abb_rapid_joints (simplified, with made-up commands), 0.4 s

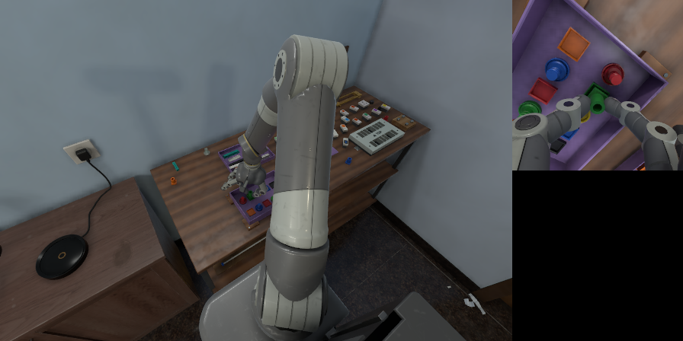R joints 41 36 20 121 -28 29 -47, 483 -175 44, 4 3 -100, 83 56 5, 14, tips 0 -20 176, 30 111 168, 0 17 178, -30 110 167. Torso joints 818. Base. Camera 6 114 843, 54 -36 -76, -55 -83 0
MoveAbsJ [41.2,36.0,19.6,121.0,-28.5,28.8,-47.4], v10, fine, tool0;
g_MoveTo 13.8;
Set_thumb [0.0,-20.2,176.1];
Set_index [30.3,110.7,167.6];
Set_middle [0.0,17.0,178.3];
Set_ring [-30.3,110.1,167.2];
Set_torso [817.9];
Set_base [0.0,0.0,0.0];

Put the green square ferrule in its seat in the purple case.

MoveAbsJ [40.7,37.1,18.9,121.0,-28.8,27.4,-46.8], v30, fine, tool0;
g_MoveTo 11.9;
Set_index [30.3,110.6,167.7];
